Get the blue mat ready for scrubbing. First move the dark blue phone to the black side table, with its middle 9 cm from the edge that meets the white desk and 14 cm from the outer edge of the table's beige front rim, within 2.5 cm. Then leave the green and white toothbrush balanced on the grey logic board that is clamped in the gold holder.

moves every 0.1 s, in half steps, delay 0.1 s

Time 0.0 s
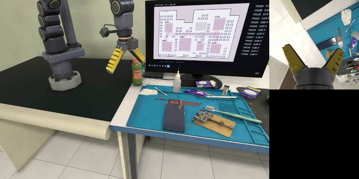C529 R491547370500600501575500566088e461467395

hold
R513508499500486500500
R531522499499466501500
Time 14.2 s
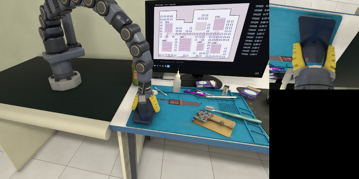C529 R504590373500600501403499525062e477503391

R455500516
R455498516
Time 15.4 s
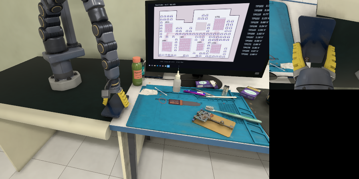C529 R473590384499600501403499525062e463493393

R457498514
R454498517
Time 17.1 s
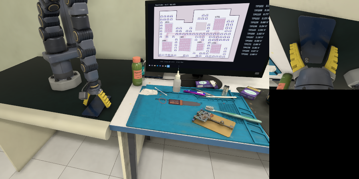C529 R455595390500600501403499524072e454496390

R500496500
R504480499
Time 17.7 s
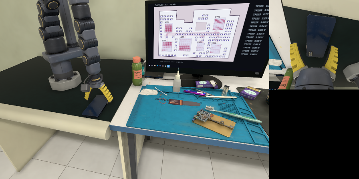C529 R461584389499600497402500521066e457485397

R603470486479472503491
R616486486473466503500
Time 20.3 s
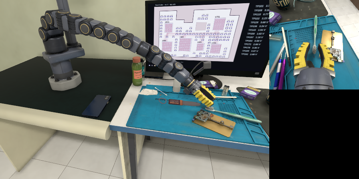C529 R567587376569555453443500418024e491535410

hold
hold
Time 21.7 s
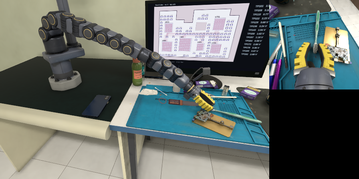C529 R568593377569555453444499417021e492542412

R500502500
R501500501500500500479
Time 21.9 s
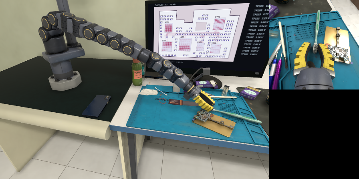C529 R568593377569555453444499417021e492542412

hold
hold
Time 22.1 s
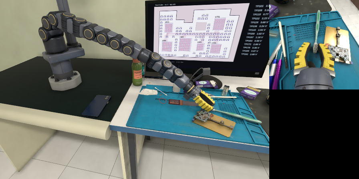C529 R568593377569555453444499417020e492542412

hold
R499500499
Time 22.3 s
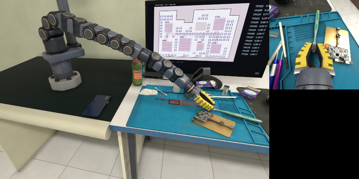C529 R568593377569555453444499417007e492542412

R499494499
R499486499
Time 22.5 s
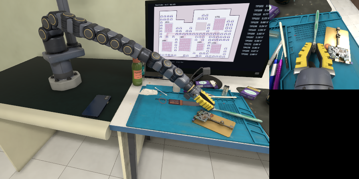C529 R568593377569555453444499417005e492542412

R497476500
R496470501
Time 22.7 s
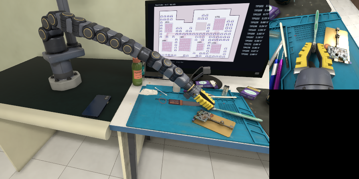C529 R568591377569555453444499417005e492539411

R493476501
R490484501
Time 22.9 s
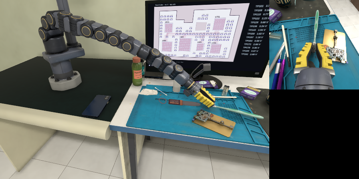C529 R568588377569554453444499417005e492537411

R492490499
hold
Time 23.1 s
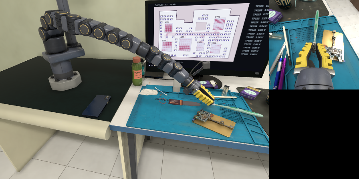C529 R567587377569555453444499417005e491535410

hold
hold
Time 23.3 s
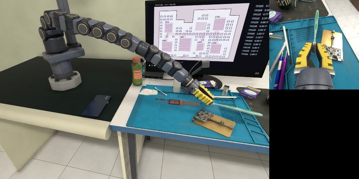C529 R566586377569555453444499417005e490534410

R471498504501502501500
R444496507501506501500e460472488
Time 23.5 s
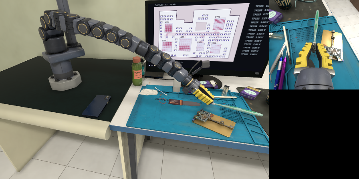C529 R566586377569555453444499417005e490534410

R427496505501510501500
R424500508503514503500
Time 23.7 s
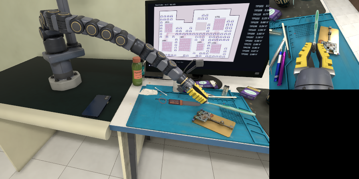C529 R559585378568555452442500418005e486531408

R433504506503512503500e465470509
R445514504500508503500e478478511
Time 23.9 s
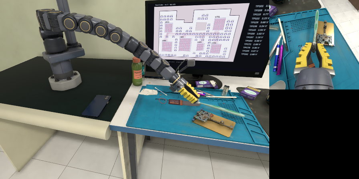C529 R551585379565556449438500421005e480528408

R464520502e490496506
R484522500
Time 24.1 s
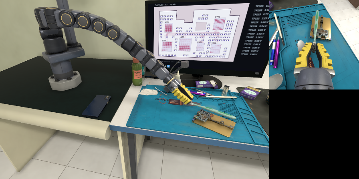C529 R545587379563556447436499423005e478526410

R497516500
R499508499e506502500
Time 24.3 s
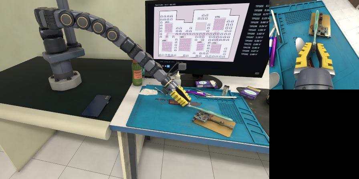C529 R545589380563557447436499423005e477527410

R500504500e505496503
Re503498503
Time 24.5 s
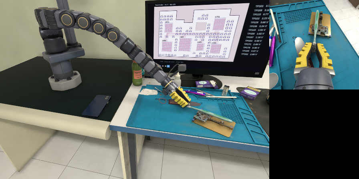C529 R545589379563556447436499423005e478527409

hold
R500500500501500501500
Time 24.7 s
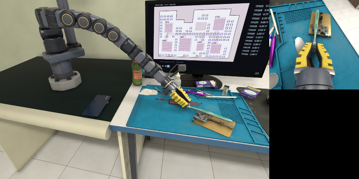C529 R545590379563556447436499423005e478527410

hold
hold
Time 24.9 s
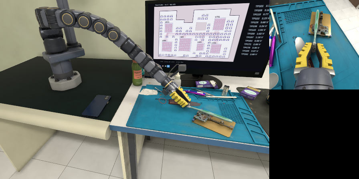C529 R545589379563557447436500423005e478527410

R500500500500500500531
hold
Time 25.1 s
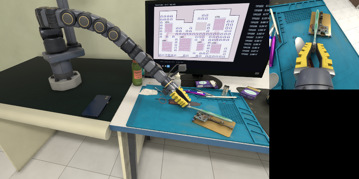C529 R545589380563557447436500423008e478527410

hold
hold
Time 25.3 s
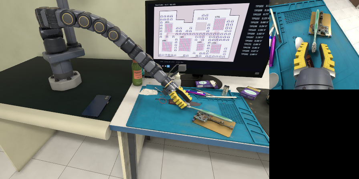C529 R545589379563557447436500423039e478527410

R499498501
R494488505
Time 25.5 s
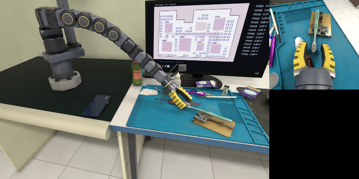C529 R545589379563557447436500423039e478527410

R488474508501500501505e503460521
R482458510505500509500e515428538
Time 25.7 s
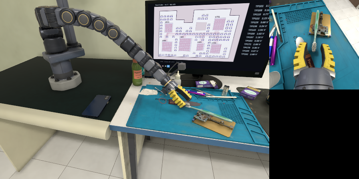C529 R544588380563557447436500423039e478526411

R481442514510500515526e524402551
R478438514516502518500
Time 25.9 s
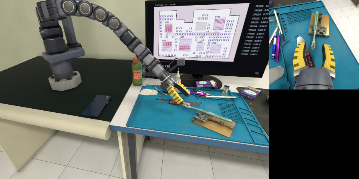C529 R542583382561561449437499423051e479519414

R479438519516502518526
R483444520513500515500
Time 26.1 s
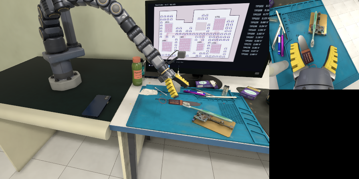C529 R539574383555569453436499423084e483503421

R487454519511500512500
R491476514508500509500
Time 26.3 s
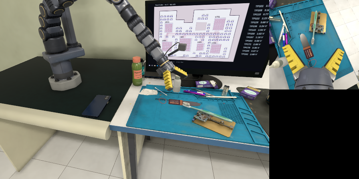C529 R538570385553572455436499423088e483498422

R495494507
R497500500500500500500
